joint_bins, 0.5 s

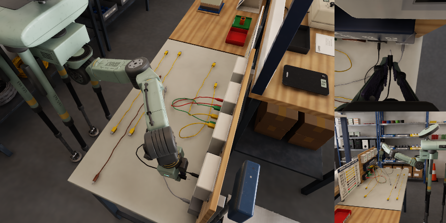R joints 1 110 90 56 -94 -102 -59, 818 -295 976, 18 12 -98, 6 -99 -11, 12. Torso joints 590. Base. Camera 882 -548 1664, -23 56 -79, 92 38 0

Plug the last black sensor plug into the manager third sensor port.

132 125 128 117 131 131 146 0 128 128 128 128
